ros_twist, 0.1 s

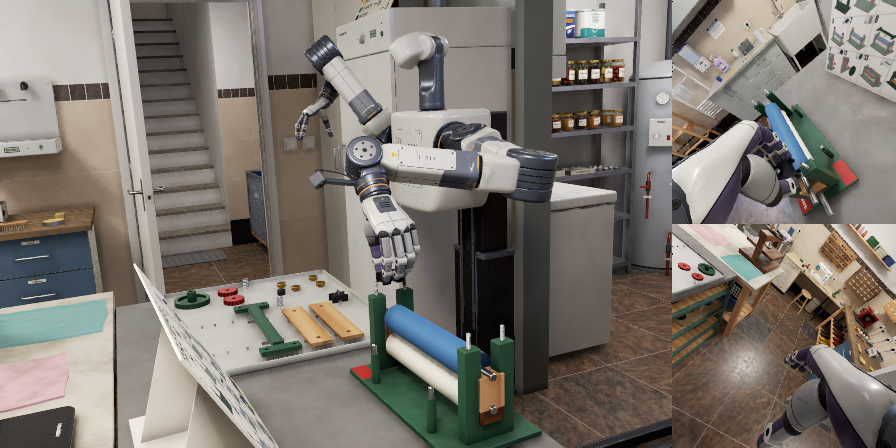R 193 -596 379, 0 0 -100, 100 0 0, 96, tips 15 -12 123, 21 106 124, 4 106 125, -13 107 122, -28 104 102. L 476 550 193, 0 2 -100, -2 -100 -2, 24, tips 15 -26 124, 21 -65 126, 4 -65 125, -13 -63 121, -28 -62 109. Base. Camera 914 1488 501, -34 -92 -20, -93 36 -6

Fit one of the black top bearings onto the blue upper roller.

right_twist: {linear: {x: 0.000, y: 0.000, z: 0.000}, angular: {x: 0.00, y: 0.00, z: 0.00}}
right_gripper: {position: 0.096}
right_thumb: {thumb_x: 0.000, thumb_y: 0.000, thumb_z: 0.000}
right_index: {index_x: 0.000, index_y: 0.000, index_z: 0.000}
right_middle: {middle_x: 0.000, middle_y: 0.000, middle_z: 0.000}
right_ring: {ring_x: 0.000, ring_y: 0.000, ring_z: 0.000}
right_little: {little_x: 0.000, little_y: 0.000, little_z: 0.000}
left_twist: {linear: {x: -0.001, y: 0.002, z: -0.027}, angular: {x: 0.00, y: 0.00, z: 0.00}}
left_gripper: {position: 0.008}
left_thumb: {thumb_x: 0.000, thumb_y: 0.000, thumb_z: 0.000}
left_index: {index_x: 0.000, index_y: 0.000, index_z: 0.000}
left_middle: {middle_x: 0.000, middle_y: 0.000, middle_z: 0.000}
left_ring: {ring_x: 0.005, ring_y: -0.015, ring_z: 0.002}
left_little: {little_x: 0.000, little_y: 0.000, little_z: 0.000}
cmd_vel: {linear: {x: 0.000, y: 0.000}, angular: {z: 0.00}}
